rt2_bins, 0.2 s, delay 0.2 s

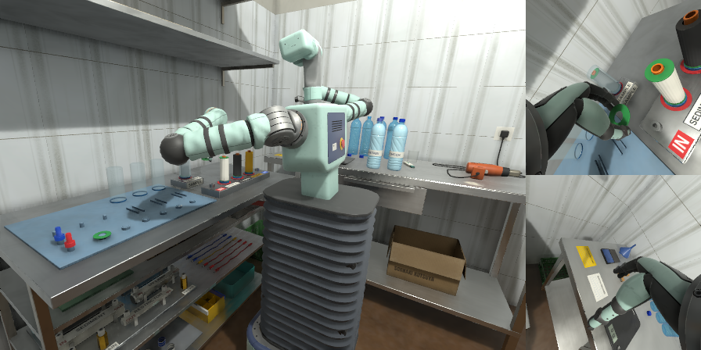R 270 -505 314, 0 -1 -100, 50 -87 1, 81, tips 13 -10 103, 18 89 104, 3 90 105. L 461 116 168, 0 0 -100, -96 29 1, 39, tips 13 -13 105, 20 -64 105, 6 -65 106. Base. Camera -303 924 393, 49 -83 -26, -86 -52 3

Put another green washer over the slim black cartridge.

0 128 128 128 128 128 128 0 128 128 128 128 128 128 128 128 128 125 91 139 128 128 116 179 128 128 128 128 128 128 128 128 128 128 128 128
